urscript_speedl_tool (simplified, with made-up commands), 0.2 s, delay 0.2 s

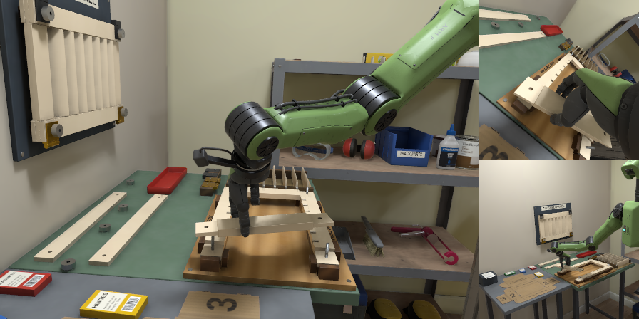R 15 277 645, 9 100 3, -10 -2 99, 42, tips 13 18 124, 24 74 125, 7 75 125, -10 43 56. Base. Camera 364, 1 23 97, 100 -4 0

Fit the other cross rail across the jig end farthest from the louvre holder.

speedl(in_tool([-0.012, 0.000, 0.004, 0.00, -0.02, 0.14]), a=5)
rq_move(184)
set_thumb([0.000, 0.000, 0.000])
set_index([0.000, 0.000, 0.000])
set_middle([0.000, 0.000, 0.000])
set_ring([0.000, 0.000, 0.000])
set_base([0.000, 0.000, 0.00])
